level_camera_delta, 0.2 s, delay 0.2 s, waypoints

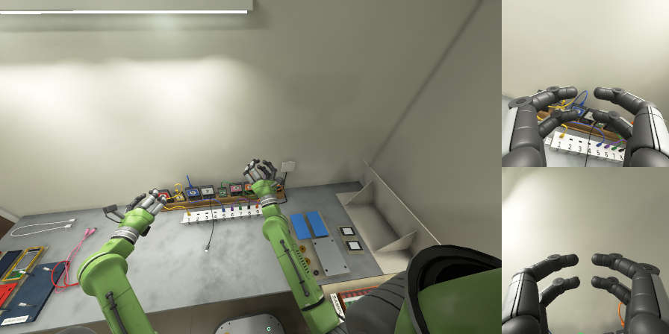R 27 443 489, -21 -29 93, 81 48 33, 17, tips 19 -16 131, 18 16 131, -18 16 131, -18 -16 131. L -350 488 360, -2 16 99, 89 -45 9, 21, tips 18 18 131, 18 -18 130, -18 -18 131, -18 18 131. Base. Camera 808, 0 69 72, 100 0 0

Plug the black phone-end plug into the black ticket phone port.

R401508474479509498500t500500501i500500500m500500500r500500500 L413489447468472495499t500501501i500500500m500499500r500501500 B500501500
